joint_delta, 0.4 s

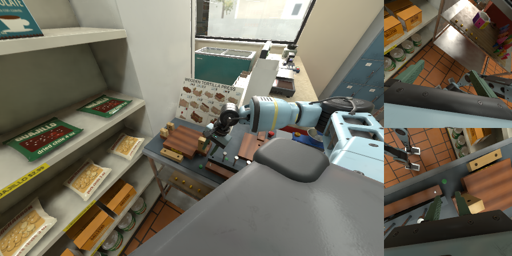R joints 87 77 -87 119 -93 63 -69, 396 -327 942, 13 28 -95, 93 30 22, 34. L joints 13 74 -76 129 -45 -23 -88, 188 209 778, 47 -57 -67, -63 -75 20, 110. Torso joints 489. Base. Head -34 41. Camera 120 -47 1420, 62 -42 -66, -56 -83 0

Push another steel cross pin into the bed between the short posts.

R379555628308930609192500 L500499499498501501499500 B500500500 E500500
